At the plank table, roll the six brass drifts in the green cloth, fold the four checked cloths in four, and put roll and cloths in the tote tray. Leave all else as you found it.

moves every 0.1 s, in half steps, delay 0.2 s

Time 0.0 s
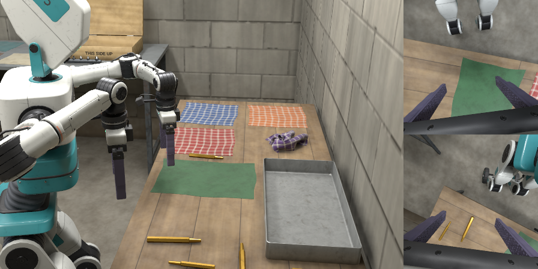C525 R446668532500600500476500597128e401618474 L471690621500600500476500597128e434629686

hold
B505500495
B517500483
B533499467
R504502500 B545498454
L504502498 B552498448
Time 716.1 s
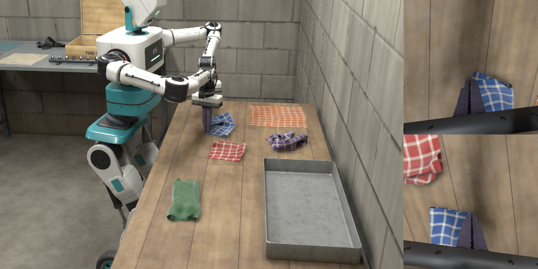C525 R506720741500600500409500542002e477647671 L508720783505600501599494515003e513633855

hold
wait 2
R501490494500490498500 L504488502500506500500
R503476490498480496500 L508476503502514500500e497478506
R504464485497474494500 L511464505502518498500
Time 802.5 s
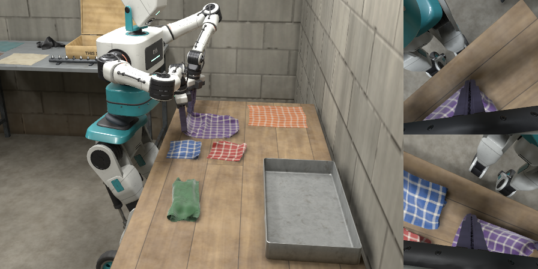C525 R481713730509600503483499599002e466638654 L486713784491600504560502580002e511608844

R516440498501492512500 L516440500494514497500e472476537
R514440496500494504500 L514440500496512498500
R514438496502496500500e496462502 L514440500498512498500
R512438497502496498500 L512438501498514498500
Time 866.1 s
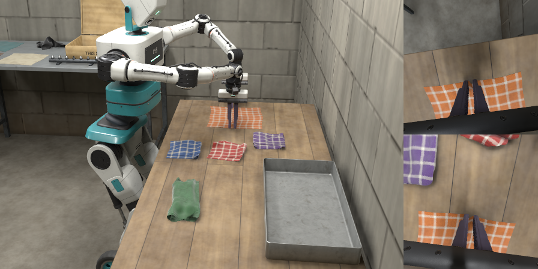C525 R535721754501600501400501509012e486643697 L540721818500600500600500491012e499627875

R500504498
R500504498500500500497
hold
hold
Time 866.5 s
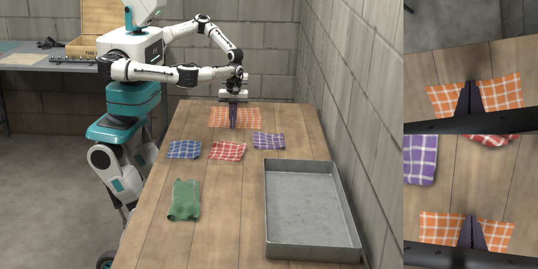C525 R535721754500600500400500509002e486643698 L540720818500600499600500491002e499627875

L500504502502500502496
hold
L498504502500500500500
L498504502500500500508
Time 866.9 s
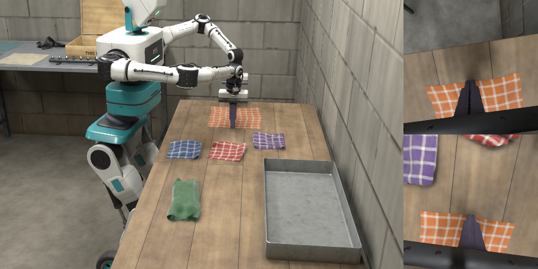C525 R535721754500600501400500509000e486643698 L540721818500600500600500491001e499627875

hold
hold
hold
L500504502500500500508
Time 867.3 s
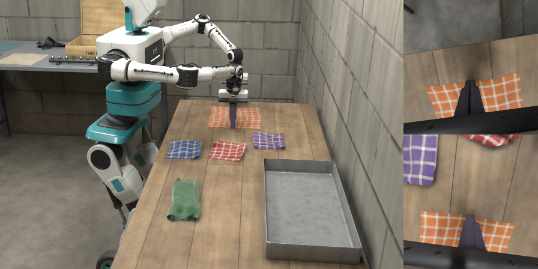C525 R535721754500600501400500509000e486643698 L540720818500600500600500491001e499627875

hold
hold
R500502498 L500502502502500502490
hold
L500502502500500500500
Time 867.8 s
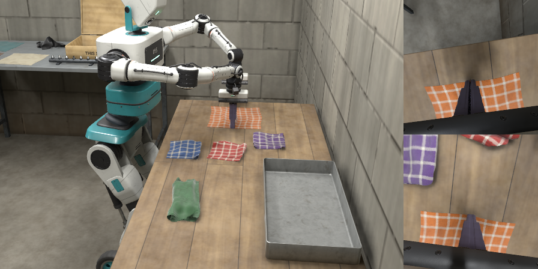C525 R535721754500600501400500509000e486643698 L540720818500600500600500491002e499627875

hold
hold
hold
hold
